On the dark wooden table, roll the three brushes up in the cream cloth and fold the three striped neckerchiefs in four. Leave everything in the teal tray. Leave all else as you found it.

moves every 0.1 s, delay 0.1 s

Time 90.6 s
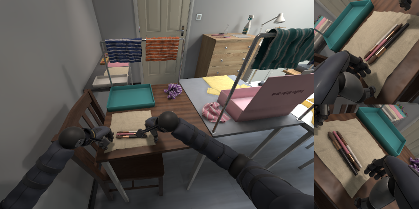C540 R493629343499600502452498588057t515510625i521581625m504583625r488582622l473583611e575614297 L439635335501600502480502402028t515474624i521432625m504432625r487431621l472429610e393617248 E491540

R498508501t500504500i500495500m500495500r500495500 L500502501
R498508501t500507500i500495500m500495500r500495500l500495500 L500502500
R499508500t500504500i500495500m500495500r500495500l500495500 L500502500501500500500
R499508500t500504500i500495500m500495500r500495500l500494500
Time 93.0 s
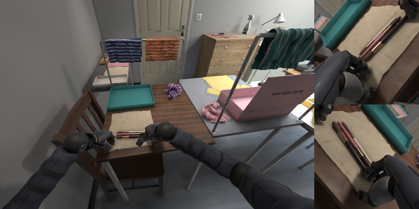C540 R492642344498600502452497588028t515526625i521568625m504568625r488569622l472571609e576618292 L439642335501600503480503402028t515474624i521432625m504432625r487431621l472430610e393619245 E491540

R500501499 L501500500
R500502499 L500501500
L500501500
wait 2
R500501501t500503499i500499500m500499500r500494500l500494500 Lt500497500i500502500m500501500r500506500l500506499
R499501502t501512497i500494499m500497499 L500501502t501487497i500507499m500504499
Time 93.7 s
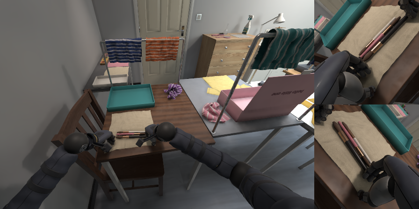C540 R492642344498600502452497588027t515526625i521568625m504568625r488569622l472571609e576619292 L439642335501600503480503402028t515474624i521432625m504432625r487431621l472430610e394619245 E491540

R499501503t502524492i500488497m500494498 L500501503t500498500i500501500m500501500
R499501503t503526491i500487496m500493498 L500500503t501488497i500506499m500504499r500503500l501503500
R499500502t503527487i499485494m500491497r500498500l500499500 L501500502t500503501i500502500m500503500l501501500
R499499502t498484506i500507503m500498502r500497500l500497500 L501500502t500500501i500504500m500504500r500504500l500503500
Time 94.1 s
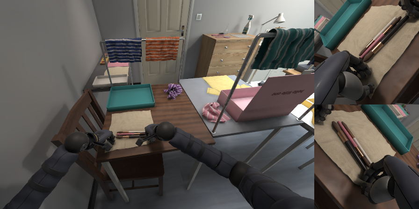C540 R491642344499600502452497588000t517545619i521558623m504563624r488563622l472565609e575618292 L439642336501600503480503402017t515467623i521436625m504434625r487437621l472436609e394619246 E491540

Ri500506502m500499502 L500500502t499502502i500503501m500504501r500503500
R500500502m500499502r500495500l500495500 L500500502t500499501m500504501r500505500l500504500
R499500503m500496500r500495500l500495500 L500500502t500496500i500504500m500505500r500505500l500504500
R499501503m500495500r500495500l500495500 L500500502t500495500i500506500m500506500r500505500l500504500
